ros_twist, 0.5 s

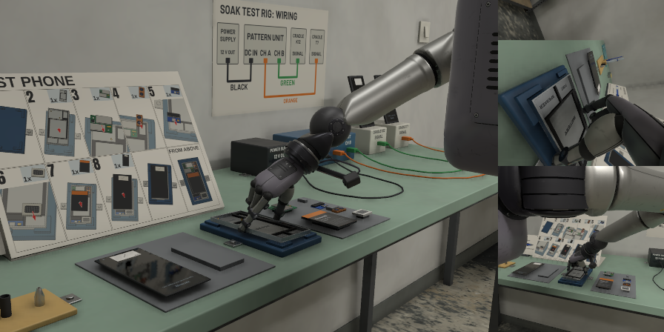R 475 -33 26, 41 6 -91, -5 100 4, 51, tips 13 -4 105, 13 82 106, 5 37 54, -9 35 48. Base. Camera -155 598 310, 71 -68 -21, -69 -73 2

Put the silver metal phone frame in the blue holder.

twist: {linear: {x: 0.000, y: 0.003, z: -0.004}, angular: {x: -0.08, y: -0.01, z: 0.00}}
gripper: {position: 0.036}
thumb: {thumb_x: 0.000, thumb_y: 0.000, thumb_z: 0.000}
index: {index_x: 0.000, index_y: 0.000, index_z: 0.000}
middle: {middle_x: 0.000, middle_y: 0.000, middle_z: 0.000}
ring: {ring_x: 0.000, ring_y: 0.000, ring_z: 0.000}
cmd_vel: {linear: {x: 0.000, y: 0.000}, angular: {z: 0.000}}
